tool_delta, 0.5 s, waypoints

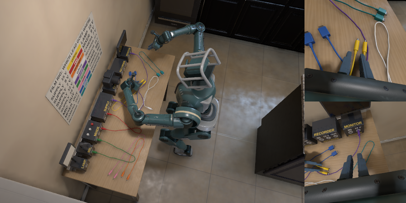R 4 1448 1218, -59 79 16, 26 0 97, 12. L -79 1627 998, 44 71 55, 78 0 -63, 20. Base. Camera 2429, 2 89 45, 100 -2 0

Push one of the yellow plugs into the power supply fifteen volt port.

R500500500 L496500506500500500498 B500500500
